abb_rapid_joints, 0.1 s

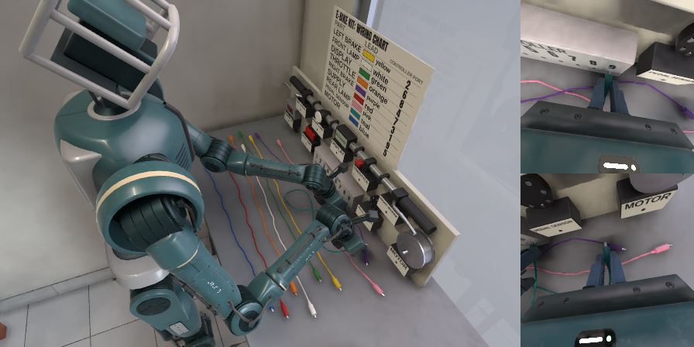R joints 19 18 -18 98 13 -78 20, 553 -225 70, 55 0 -83, 0 -100 0, 12. L joints 40 -16 -37 52 -11 -67 43, 604 -52 40, 57 1 -82, 0 -100 -2, 12. Torso joints 507. Base. Camera 87 -647 908, 26 67 -70, 93 -36 0
T_ROB_R: MoveAbsJ [19.3,18.4,-18.2,97.7,12.6,-78.3,20.0], vmax, fine, tool0;
T_ROB_R: g_MoveTo 11.7;
T_ROB_L: MoveAbsJ [39.5,-16.0,-37.4,52.3,-11.2,-66.8,43.0], vmax, fine, tool0;
T_ROB_L: g_MoveTo 11.7;
Set_torso [507.1];
Set_base [0.0,0.0,0.0];

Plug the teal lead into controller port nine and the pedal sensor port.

T_ROB_R: MoveAbsJ [19.5,18.3,-18.3,97.4,12.6,-78.2,19.9], vmax, fine, tool0;
T_ROB_R: g_MoveTo 0.0;
T_ROB_L: MoveAbsJ [40.9,-16.4,-37.0,49.8,-11.0,-65.0,43.0], vmax, fine, tool0;
T_ROB_L: g_MoveTo 0.0;
